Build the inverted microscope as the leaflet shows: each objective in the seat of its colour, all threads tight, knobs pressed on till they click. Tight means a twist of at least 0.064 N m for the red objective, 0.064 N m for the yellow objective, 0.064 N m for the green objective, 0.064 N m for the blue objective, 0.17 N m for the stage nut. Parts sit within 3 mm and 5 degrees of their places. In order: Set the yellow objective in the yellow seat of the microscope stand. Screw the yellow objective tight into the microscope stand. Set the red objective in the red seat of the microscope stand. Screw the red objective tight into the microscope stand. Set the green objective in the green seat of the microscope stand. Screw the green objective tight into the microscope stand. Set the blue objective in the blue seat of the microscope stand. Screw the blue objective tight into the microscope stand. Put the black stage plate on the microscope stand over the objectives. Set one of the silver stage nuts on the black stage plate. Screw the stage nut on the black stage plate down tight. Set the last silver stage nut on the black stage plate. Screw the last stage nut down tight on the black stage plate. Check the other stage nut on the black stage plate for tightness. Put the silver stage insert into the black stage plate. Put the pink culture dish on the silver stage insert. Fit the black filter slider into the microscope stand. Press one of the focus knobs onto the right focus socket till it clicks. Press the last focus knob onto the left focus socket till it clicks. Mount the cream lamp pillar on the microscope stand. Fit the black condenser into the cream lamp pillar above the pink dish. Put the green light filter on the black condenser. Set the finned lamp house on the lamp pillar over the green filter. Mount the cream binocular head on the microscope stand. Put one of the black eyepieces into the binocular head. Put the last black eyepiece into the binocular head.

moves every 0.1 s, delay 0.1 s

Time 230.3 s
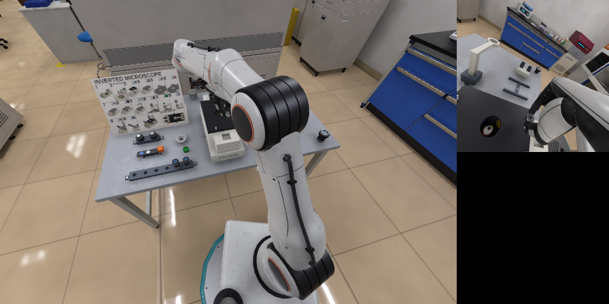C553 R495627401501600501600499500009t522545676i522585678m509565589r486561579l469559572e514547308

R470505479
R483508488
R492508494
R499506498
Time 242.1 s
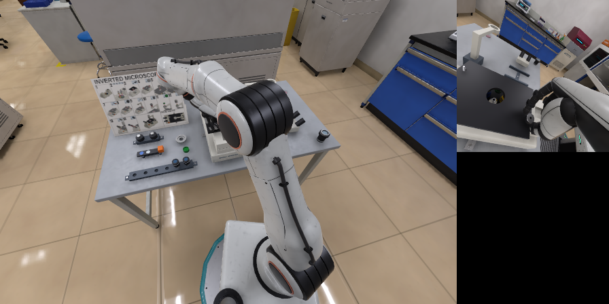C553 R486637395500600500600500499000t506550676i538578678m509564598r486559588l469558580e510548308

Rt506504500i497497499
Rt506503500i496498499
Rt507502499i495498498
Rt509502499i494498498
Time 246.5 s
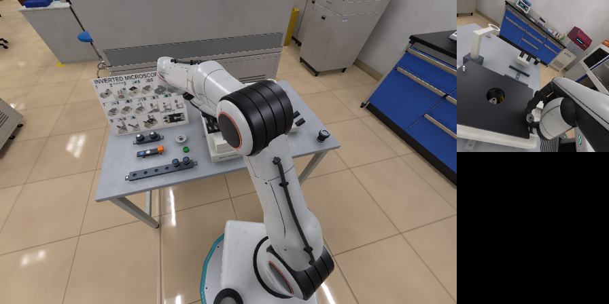C553 R486637395500600500600500499004t510547677i533582678m509564598r486559588l469558580e510548308

Rt511503498i493497498
Rt510504498i493497498
Rt509505498i495496498
Rt505500500i497500500
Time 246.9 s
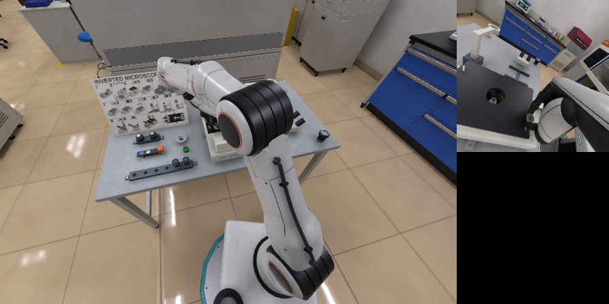C553 R486637395500600500600500499009t520544676i524585678m509564598r486559588l469558580e510548308

Rt503498500i499503500
Rt502496500i500504500
Rt498497500i503503500
Rt490500500i509500500
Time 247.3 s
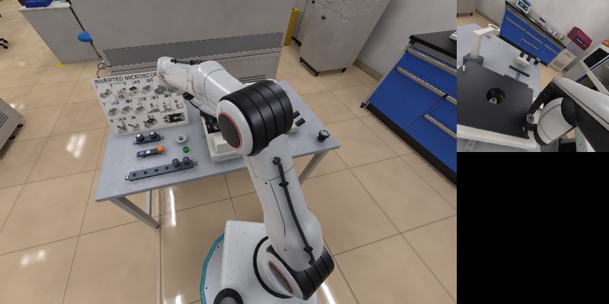C553 R486637395500600500600500499014t522540676i524588678m509564598r486559588l469558580e510548308

Rt485505500i514496500
Rt485508500i514493500
Rt492508500i508493500
Rt499508500i501493499
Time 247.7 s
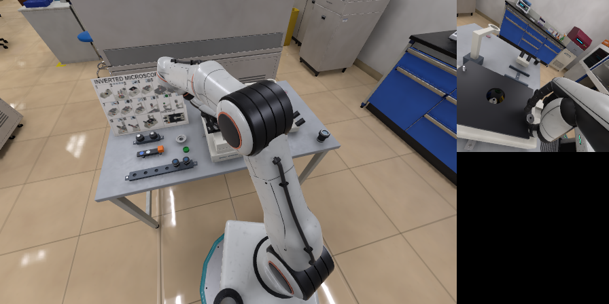C553 R486637395500600500600500499004t505547676i540582678m509564598r486559588l469558580e510548308

Rt504507499i496493498
Rt505507499i495493498
Rt506504499i497496499
Rt506503500i496497499
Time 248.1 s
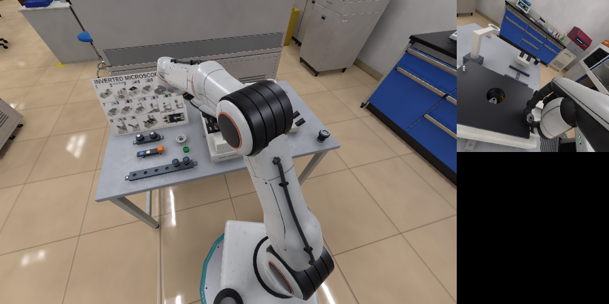C553 R486637395500600500600500499000t506550676i537578678m509564598r486559588l469558580e510548308

R501499499t508502500i496498499
Rt509502499i494499498
Rt510502499i493499499
Rt511503499i493498499
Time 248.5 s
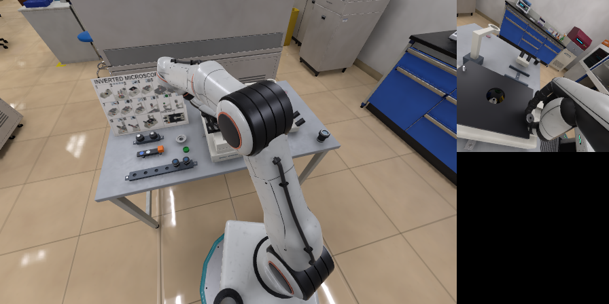C553 R486637395500600500600500499005t512546676i531583678m509564598r486559588l469558580e510548308

Rt511504499i494497499
Rt510505498i495495498
Ri496495498
Rt503499499i497502499
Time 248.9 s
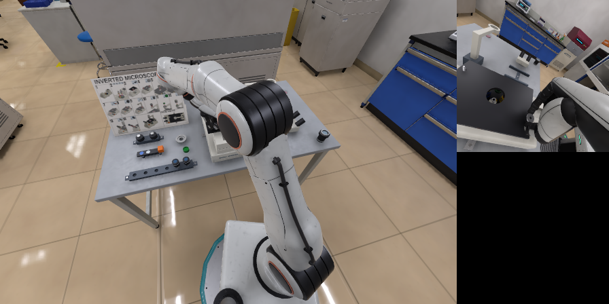C553 R486637395500600500600500499009t521544677i524585678m509564598r486559588l469558580e510548308

Rt501496500i499504500
Rt500496500i502504500
Rt493498500i507502500
Rt487503500i513498500
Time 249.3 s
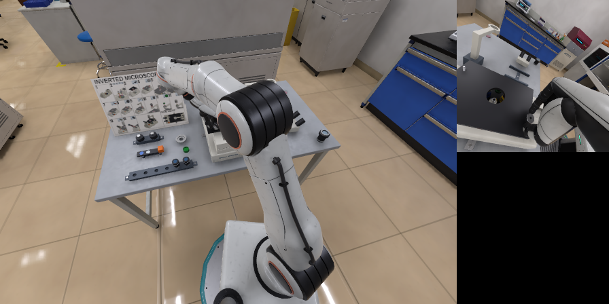C553 R486637395500600500600500499015t520540676i525589678m509564598r486559588l469558580e510548308

Rt484507500i515493500
Rt489509500i511492500
Rt496508499i503493499
Rt502507500i497493499
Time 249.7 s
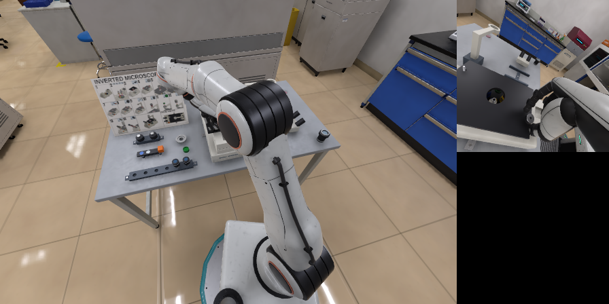C553 R486637395500600500600500499002t504549676i540581678m509564598r486559588l469558580e510548308

Rt505507500i495493499
Rt506504500i496496499
Rt506503500
Rt507502499i496498498
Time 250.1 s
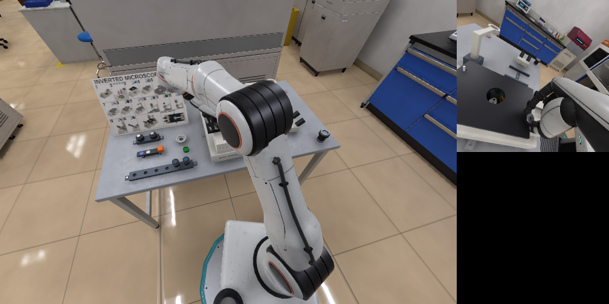C553 R486637395500600500600500499000t507550677i537579678m509564598r486559588l469558580e510548308

Rt508502499i495498499
Rt510502499i494499499
Rt510502499i493498499
Rt511503499i493497498
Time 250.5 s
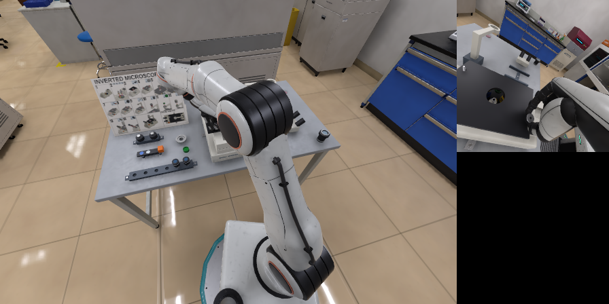C553 R486637395500600500600500499006t513546676i530583678m509564598r486559588l469558580e510548308

Rt510504498i494496498
Rt509505498i496495498
Rt505500500i498501500
Rt503497500i499503500
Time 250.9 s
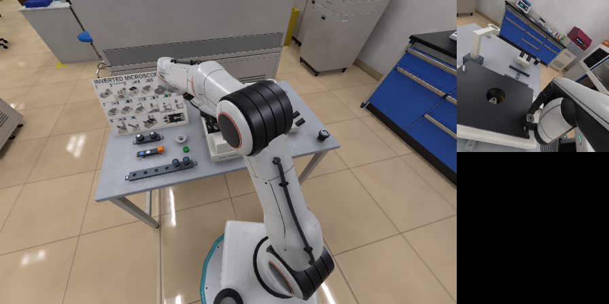C553 R486637395500600500600500499010t522543676i523585678m509564598r486559588l469558580e510548308

Rt501496500i500504500
Rt496498500i504503500
Rt488501500i510500500
Rt484506500i515495500
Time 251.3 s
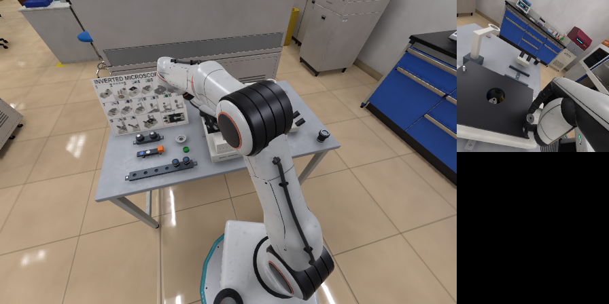C553 R486637395500600500600500499014t517540676i528589678m509564598r486559588l469558580e510548308

Rt486508500i513492500
Rt493508499i506492499
Rt500507500i499493499
Rt505507500i496493499
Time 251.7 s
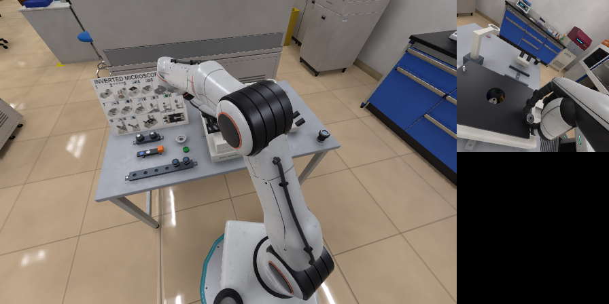C553 R486637395500600500600500499000t504550676i539579678m509564598r486559588l469558580e510548308

Rt506505500i496495499
Rt506504500
Rt506503500i496498499
Rt508502499i495498499
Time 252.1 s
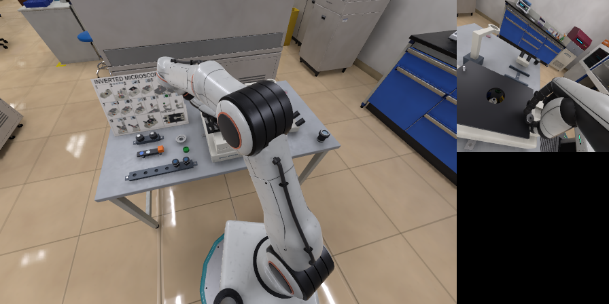C553 R486637395500600500600500499000t507550677i536579678m509564598r486559588l469558580e510548308

Rt509501499i494499499
Rt511502498i494498498
Rt511503499i493498498
Rt511504499i494497498
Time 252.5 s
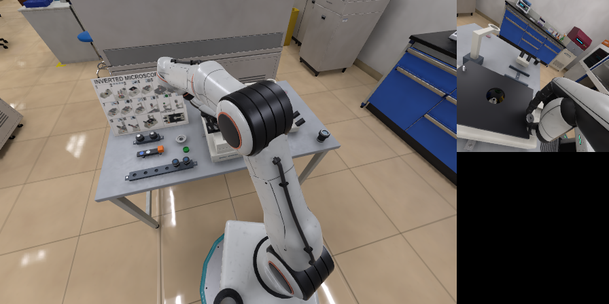C553 R486637395500600500600500499007t515545676i529584678m509564598r486559588l469558580e510548308

Rt509505499i494496499
Rt505500500i496500500
Rt503498499i498502499
Rt502496499i500504499
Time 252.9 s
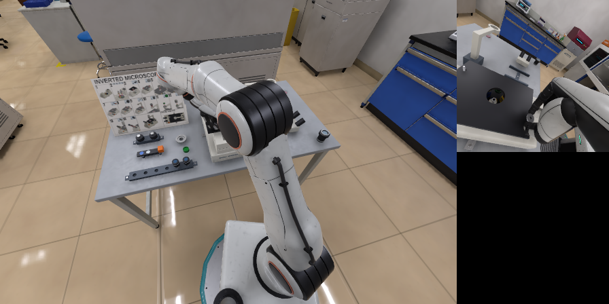C553 R486637395500600500600500499011t521543677i522586678m509564598r486559588l469558580e510548308

Rt499497500i502503500
Rt492499500i508501500
Rt486504500i514496500
Rt484508500i514493500
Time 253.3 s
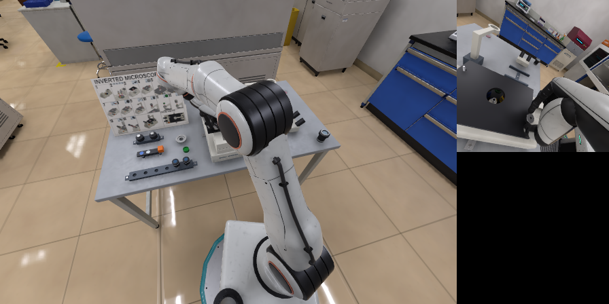C553 R486637395500600500600500499014t517540676i528588678m509564598r486559588l469558580e510548308

Rt490508500i509492500
Rt498508500i502493500
Rt504507500i497493499
Rt505507499i495493498
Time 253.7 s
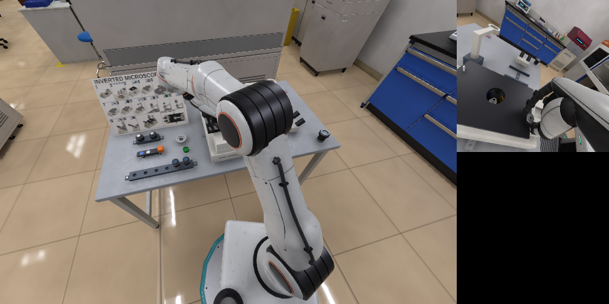C553 R486637395500600500600500499000t505550676i539579678m509564598r486559588l469558580e510548308

Rt506504500i497496499
Rt506503499i497497499
Rt507502500i496498499
Rt508502499i494499498
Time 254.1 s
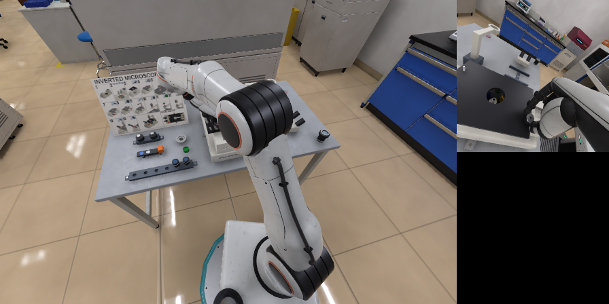C553 R486637395500600500600500499001t508549676i536579678m509564598r486559588l469558580e510548308

Rt510502499i494499498
Rt511502498i493498498
Rt511503499i493497499
Rt510504499i494496499
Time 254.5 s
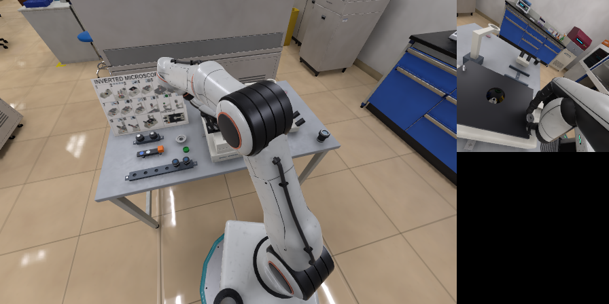C553 R486637395500600500600500499008t516544676i527584678m509564598r486559588l469558580e510548308

Ri496495499
Rt504499499i498501499
Rt502496499i499504499
Rt500496500i500504500
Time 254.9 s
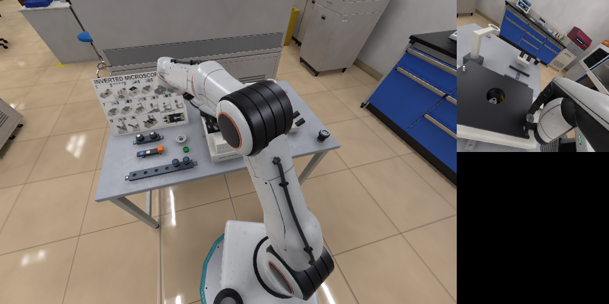C553 R486637395500600500600500499012t522542676i523587678m509564598r486559588l469558580e510548308

Rt494498500i505502500
Rt488502500i512498500
Rt484507500i515494500
Rt487508500i512493500
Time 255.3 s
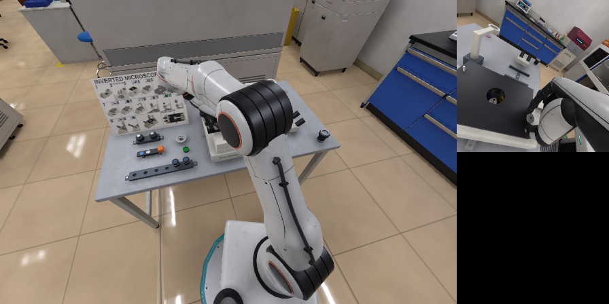C553 R486637395500600500600500499011t510543676i535586678m509564598r486559588l469558580e510548308

Rt495508500i505493500
Rt502508500i499493499
Rt505507500i495493499
Rt506505500
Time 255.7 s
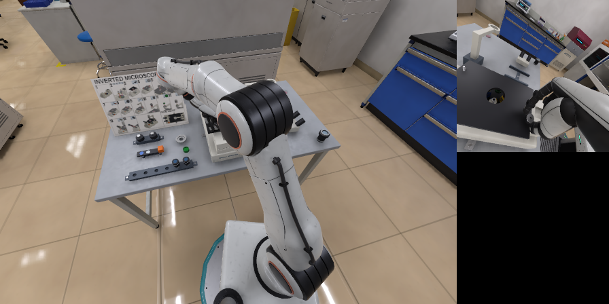C553 R486637395500600500600500499000t505550676i539578678m509564598r486559588l469558580e510548308

Rt506503499
Rt507503499i497498498
Rt508502499i495498498
Rt509502499i494499498
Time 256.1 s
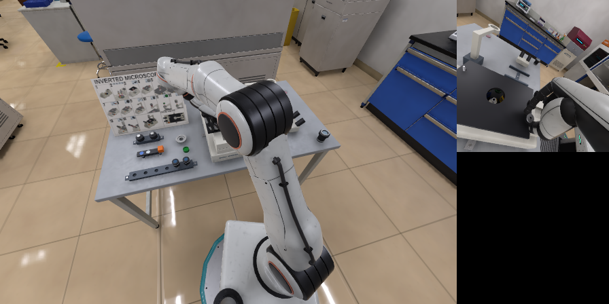C553 R486637395500600500600500499002t509548676i535580678m509564598r486559588l469558580e510548308

Rt510502499i493498499
Rt511503499i493497499
Rt510504499i493496499
Rt509505498i495495498
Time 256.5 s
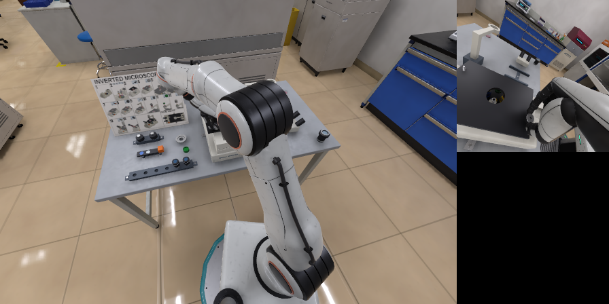C553 R486637395500600500600500499009t518544677i526585679m509564598r486559588l469558580e510548308

Rt505500499i497500499
Rt503498499i499503499
Rt501496500i499504500
Rt497497500i503503500
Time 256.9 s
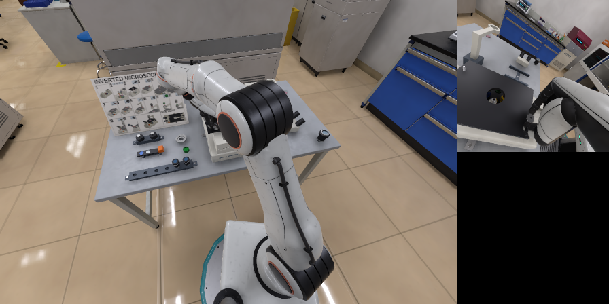C553 R486637395500600500600500499012t522542676i523587678m509564598r486559588l469558580e510548308

Rt490500500i509500500
Rt485505500i515496500
Rt485508500i514493500
Rt492508500i508492500
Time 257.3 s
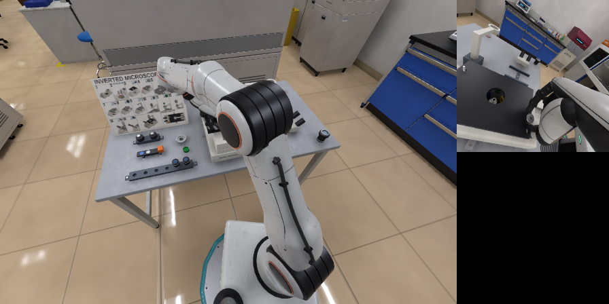C553 R486637395500600500600500499008t507544676i538585678m509564598r486559588l469558580e510548308

Rt499508500i500493499
Rt504507500i496493499
Rt505507500i495494499
Rt506504500i497496499
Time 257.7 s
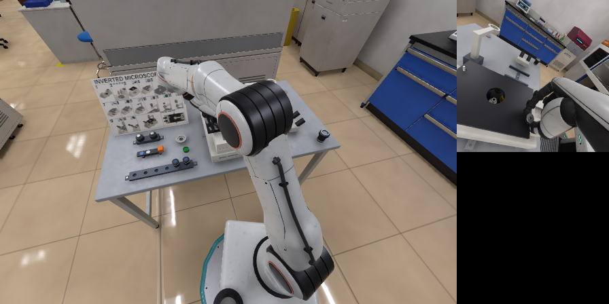C553 R486637395500600500600500499000t506551676i537578678m509564598r486559588l469558580e510548308

Rt507503500i497497499
Rt508502499i496498498
Rt509501499i494499498
Rt510502498i493499498
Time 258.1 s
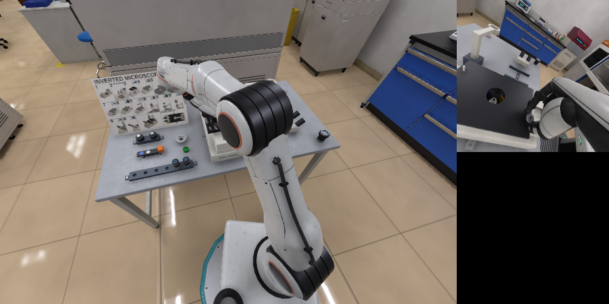C553 R486637395500600500600500499003t510548677i534581678m509564598r486559588l469558580e510548308

Rt511503499i493498499
Rt511504499i494497499
Rt510505499i495496499
Ri496495498
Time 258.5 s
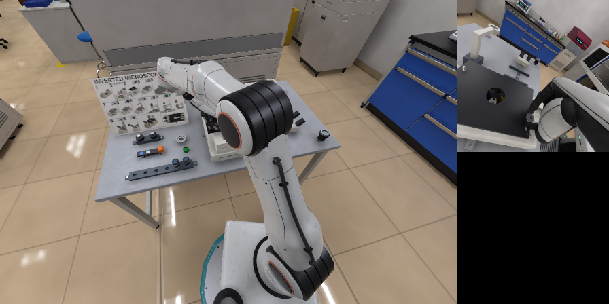C553 R486637395500600500600500499009t519544677i525585678m509564598r486559588l469558580e510548308

Rt503499499i497501499
Rt501496499i499504499
Rt500496500i502504500
Rt493498500i507502500
